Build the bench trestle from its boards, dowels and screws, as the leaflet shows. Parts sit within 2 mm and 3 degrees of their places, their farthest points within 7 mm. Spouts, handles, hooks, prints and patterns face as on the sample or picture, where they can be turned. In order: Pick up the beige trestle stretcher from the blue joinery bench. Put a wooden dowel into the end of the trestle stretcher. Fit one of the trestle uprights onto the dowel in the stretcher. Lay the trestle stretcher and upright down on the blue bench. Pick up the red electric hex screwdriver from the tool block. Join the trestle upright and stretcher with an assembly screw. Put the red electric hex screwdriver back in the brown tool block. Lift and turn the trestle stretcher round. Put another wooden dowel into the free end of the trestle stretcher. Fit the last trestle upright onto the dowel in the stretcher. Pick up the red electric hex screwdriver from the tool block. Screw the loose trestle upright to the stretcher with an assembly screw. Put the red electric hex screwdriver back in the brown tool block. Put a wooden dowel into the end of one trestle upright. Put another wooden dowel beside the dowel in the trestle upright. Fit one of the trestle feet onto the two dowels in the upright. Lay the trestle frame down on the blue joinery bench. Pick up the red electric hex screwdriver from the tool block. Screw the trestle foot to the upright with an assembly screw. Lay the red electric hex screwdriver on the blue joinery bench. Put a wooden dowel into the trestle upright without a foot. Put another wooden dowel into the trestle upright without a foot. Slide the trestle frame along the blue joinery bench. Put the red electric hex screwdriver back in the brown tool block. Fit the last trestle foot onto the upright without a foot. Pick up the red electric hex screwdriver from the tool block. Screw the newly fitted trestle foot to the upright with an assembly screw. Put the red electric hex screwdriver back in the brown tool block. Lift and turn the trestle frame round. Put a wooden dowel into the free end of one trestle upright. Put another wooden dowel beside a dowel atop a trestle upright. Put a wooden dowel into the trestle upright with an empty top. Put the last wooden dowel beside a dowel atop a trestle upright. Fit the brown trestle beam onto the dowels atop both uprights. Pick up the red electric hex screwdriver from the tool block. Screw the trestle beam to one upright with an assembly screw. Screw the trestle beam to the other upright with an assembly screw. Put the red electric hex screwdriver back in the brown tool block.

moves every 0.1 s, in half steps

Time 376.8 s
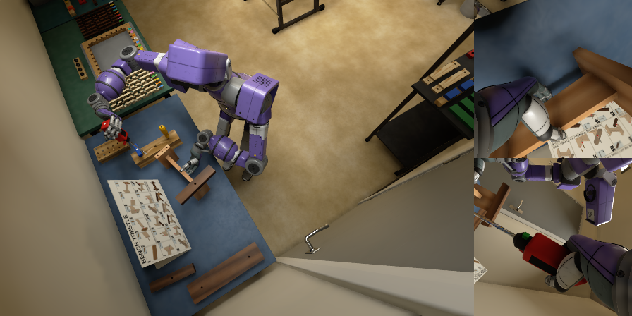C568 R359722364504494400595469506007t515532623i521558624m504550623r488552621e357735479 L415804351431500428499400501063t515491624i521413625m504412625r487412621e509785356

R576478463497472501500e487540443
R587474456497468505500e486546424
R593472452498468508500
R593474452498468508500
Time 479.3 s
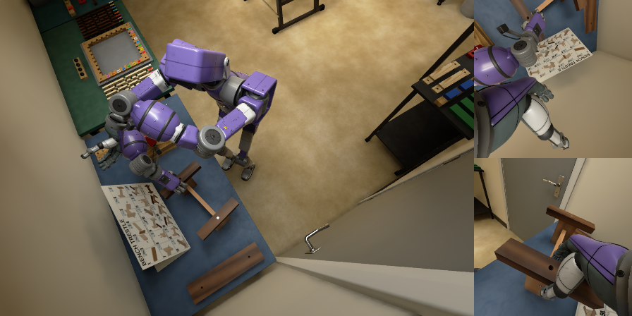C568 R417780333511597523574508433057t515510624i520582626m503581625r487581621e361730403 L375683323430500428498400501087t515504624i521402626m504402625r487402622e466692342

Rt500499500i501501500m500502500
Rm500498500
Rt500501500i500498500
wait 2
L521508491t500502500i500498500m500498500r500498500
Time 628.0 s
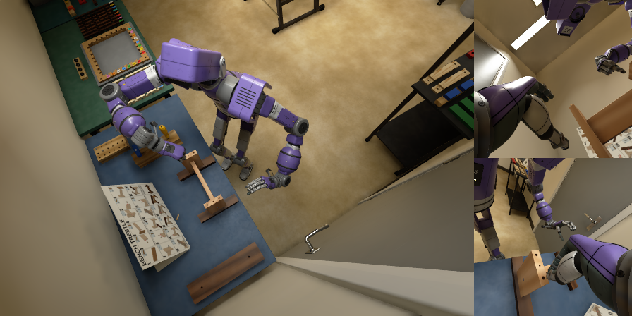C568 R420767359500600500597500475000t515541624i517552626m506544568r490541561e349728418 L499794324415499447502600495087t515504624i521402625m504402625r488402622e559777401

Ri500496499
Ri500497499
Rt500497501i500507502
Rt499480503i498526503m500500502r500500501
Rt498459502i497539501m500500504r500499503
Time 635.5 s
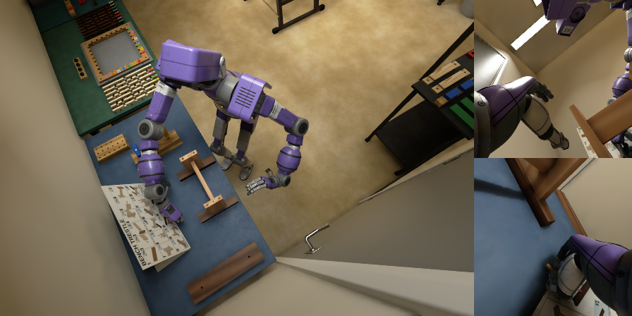C568 R404824295482596476580500440000t518536606i519555608m507544565r490542558e385754388 L499794324415499447502600495087t515504624i521402625m504402625r488402622e559777401

R500484500r500500502
R500482500m500500502
R500480500
R500472500
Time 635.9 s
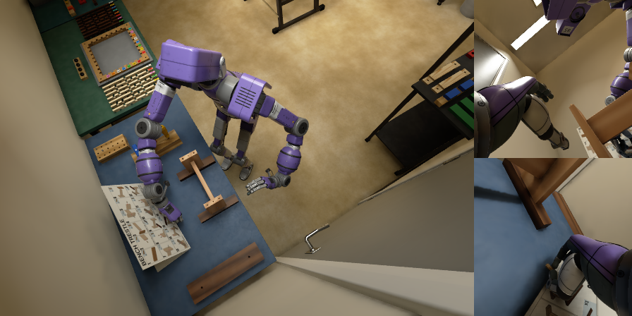C568 R404820295482596476580500440000t518536606i519555608m507544567r490542559e383752388 L499794324415499447502600495087t515504624i521402625m504402625r488402622e559777401

R500466500e479476500
R500464500
R500468500
R499480502
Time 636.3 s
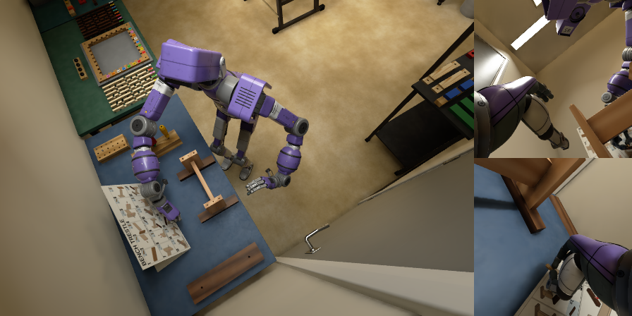C568 R404813295482596476580500440000t518536606i519555608m507544567r490542560e379748389 L499794324415499447502600495087t515504624i521402625m504402625r488402622e559777401

R500492500
hold
hold
R500478500
R500454500
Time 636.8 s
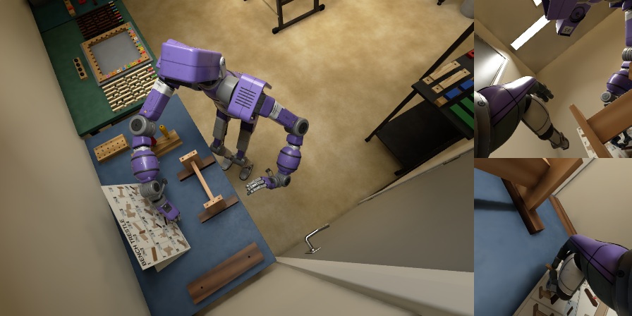C568 R404811295482596477580500440000t518536606i519555608m507544567r490542560e378747389 L499794324415499447502600495087t515504624i521402625m504402625r488402622e559777401

R500432500
R500422500
R500430500
R500450500e489468499
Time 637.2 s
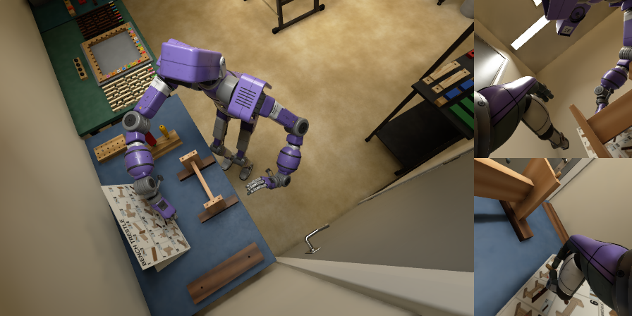C568 R404796295482596476580500440000t518536606i519555608m507544567r490542560e374739389 L499794324415499447502600495087t515504624i521402625m504402625r488402622e559777401

R501472498
hold
R502502501
hold
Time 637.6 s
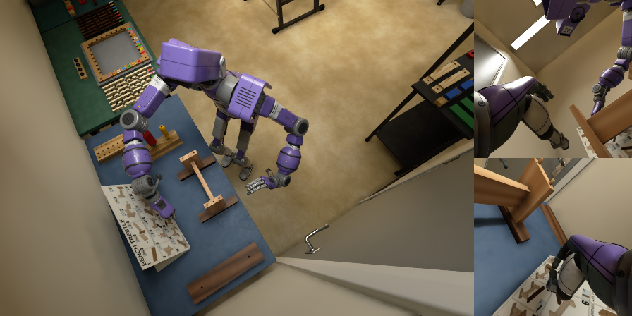C568 R404792295482596477580500440000t518536606i519555608m507544567r490542560e373737389 L499794324415499447502600495087t515504624i521402625m504402625r488402622e559777401

B499500500
B491499500
B477497499
B462495499
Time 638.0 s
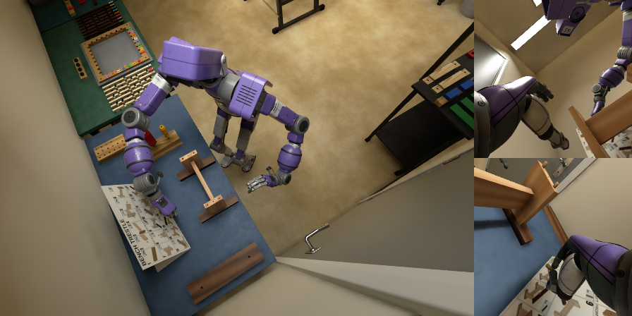C568 R406793300482596477580500440000t518536606i519555608m507544567r490542560e375737393 L501794329415500448502600496087t515504624i521402625m504402625r488402622e561777405

B451493499
B446492499
B449493498
B458495498
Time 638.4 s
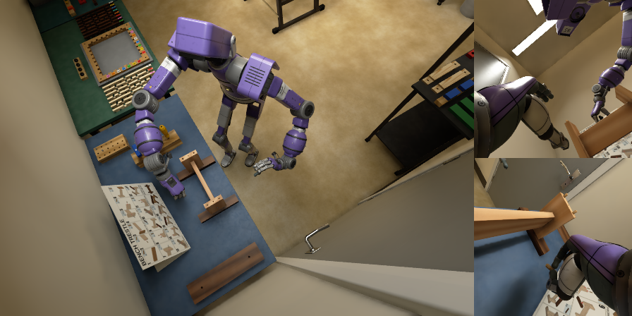C568 R414792322482596476580500440000t518536606i519555608m507544567r490542560e382737414 L509794351415499448502600495087t515504624i521402625m504402625r488402622e568777425

B472496499
B489498500
hold
hold
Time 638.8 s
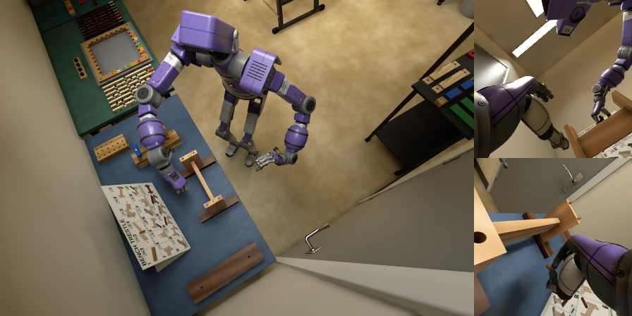C568 R415792326482596477580500440000t518536606i519555608m507544567r490542560e385737421 L511794355415499448502600495087t515504624i521402625m504402625r488402622e571777432

hold
hold
hold
hold
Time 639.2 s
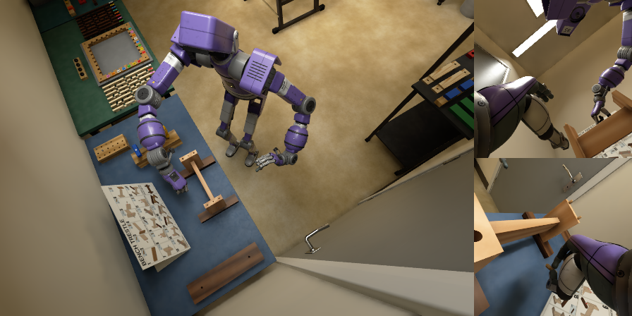C568 R415792326482596477580500440000t518536606i519555608m507544567r490542560e385737421 L511794355415499448502600495087t515504624i521402625m504402625r488402622e571777431

hold
hold
hold
R505484512490498506500
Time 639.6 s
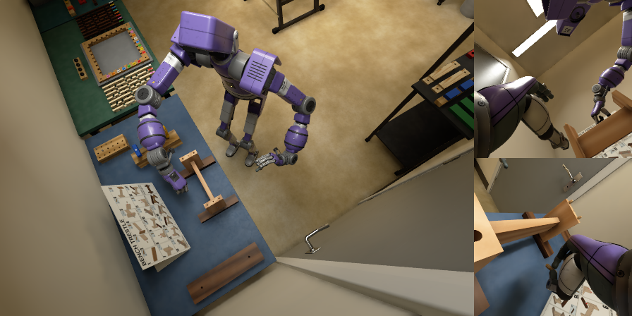C568 R415792326482595476580500440000t518536606i519555608m507544567r490542560e385737421 L511794355415499448502600495087t515504624i521402625m504402625r488402622e571777431

R509466525477496513500
R513456536471494516500
R518458539469494515500
R518462539468494517500
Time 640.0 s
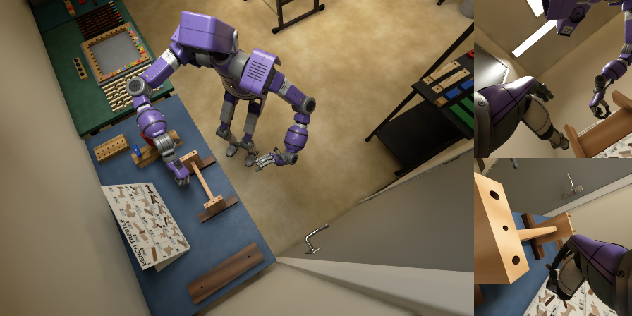C568 R418783333472585455582497443000t518536606i519555608m507544567r490542560e375733429 L511794355415499448502600495087t515504624i521402625m504402625r488402622e571777431

R518466539468494517500
R518468539466494516500
R517470536466494516500
R514472537467494519500
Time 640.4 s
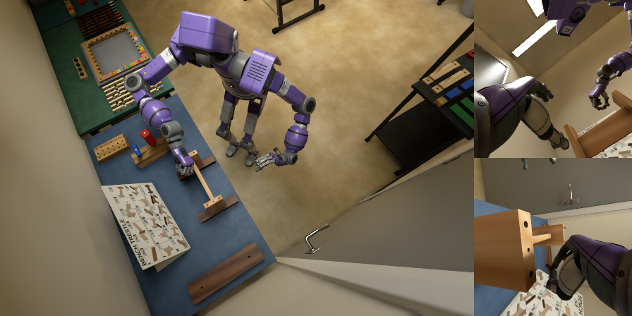C568 R421775341465568435585494448000t518536606i519555608m507544567r490542560e369737438 L511794355415499448502600495087t515504624i521402625m504402625r488402622e571777431

R514474537467494519500
R514476537466494518500
R515476535466492518500
R515480535467494519500
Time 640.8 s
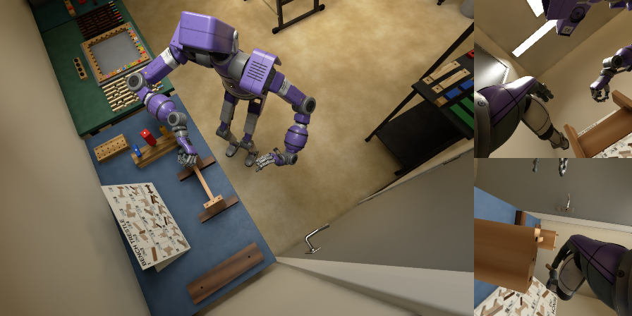C568 R425769348461545419589494454000t518536606i519555608m507544567r490542560e367745447 L511794355415499448502600495087t515504624i521402625m504402625r488402622e571777431

R513482534467494519500
R515484535466494518500
R515486535466494518500
R515488535466494518500e506540540
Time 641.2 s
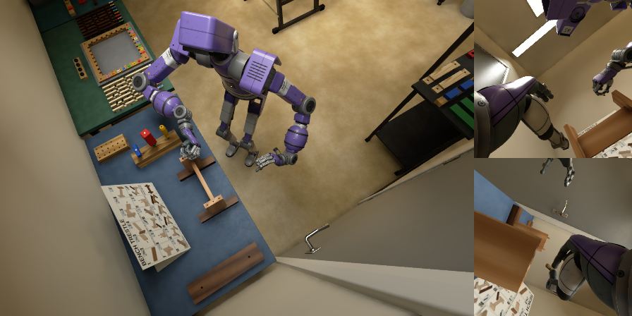C568 R428765355461519410591495459000t518536606i519555608m507544567r490542560e368754455 L511794355415499448502600495087t515504624i521402625m504402625r488402622e571777431

R513490534467494519500
R513494534465494520500
R512498533466494518500
R512502533466494518500
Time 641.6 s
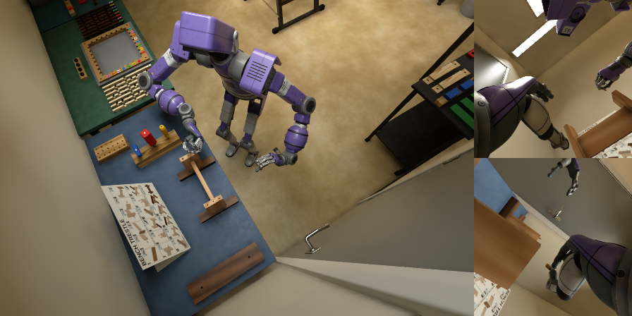C568 R430763362464494407593497464000t518536606i519555608m507544567r490542560e370763465 L511794355415499448502600495087t515504624i521402625m504402625r488402622e571777431

R514508530468496517500
R510524519480498512500i500497498r500499501e521532534
R502534508491498504500
R501526503t500502500
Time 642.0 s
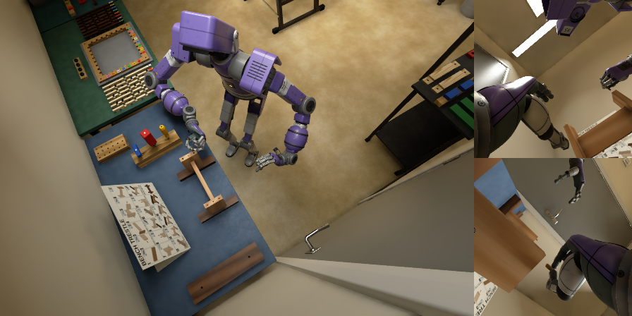C568 R432767366467477408594500467000t518536606i519555607m507544567r490541560e374770473 L511794355415499448502600495087t515504624i521402625m504402625r488402622e571776431

hold
Ri500498499
hold
hold
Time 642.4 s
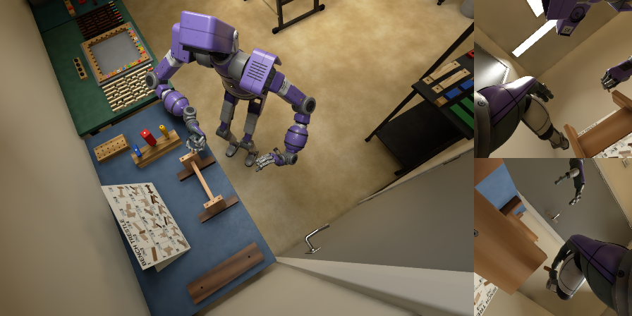C568 R433768366467477408594500467000t518536607i519555607m507544567r490541560e375771473 L511794355415499448502600495087t515504624i521402625m504402625r488402622e571776431

hold
R498498499
hold
R499500497
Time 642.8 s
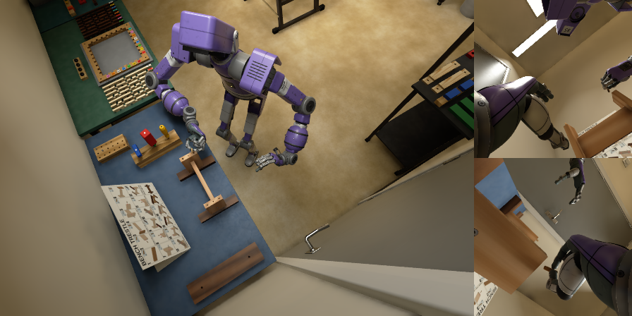C568 R432767366467477408594500467000t518536607i519555607m507544567r490541560e375771473 L511794355415499448502600495087t515504624i521402625m504402625r488402622e571776431

hold
hold
hold
R500498500513498498500
R500496500527498496500
